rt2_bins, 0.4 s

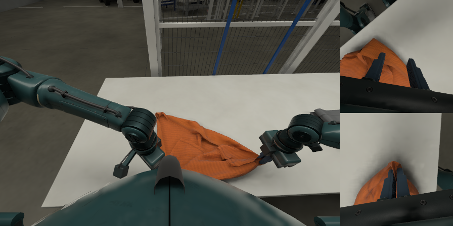R 310 -353 868, 1 0 -100, -100 -9 -1, 5. L 279 66 920, 0 0 -100, 71 70 0, 44. Base. Head 0 48. Camera 108 0 1360, 67 0 -74, 0 -100 0

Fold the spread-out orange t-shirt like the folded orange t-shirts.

0 128 128 128 128 128 128 251 124 117 128 128 128 105 152 128 128 128 128 128
